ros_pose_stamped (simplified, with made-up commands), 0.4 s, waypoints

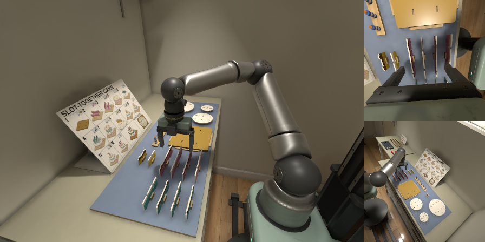R 426 -66 115, 0 0 -100, -100 2 0, 105. Base. Camera 275 419 518, 22 -84 -50, -97 -23 -3
pose: {position: {x: 0.4258, y: -0.0658, z: 0.1153}, orientation: {x: 0.698, y: -0.716, z: 0.002, w: 0.001}}
gripper: {position: 0.1047}
base: {forward: 0.0000, left: 0.0000, turn_left: 0.000}

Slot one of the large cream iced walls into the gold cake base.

pose: {position: {x: 0.4283, y: -0.0676, z: 0.0799}, orientation: {x: 0.699, y: -0.716, z: -0.003, w: -0.002}}
gripper: {position: 0.0300}
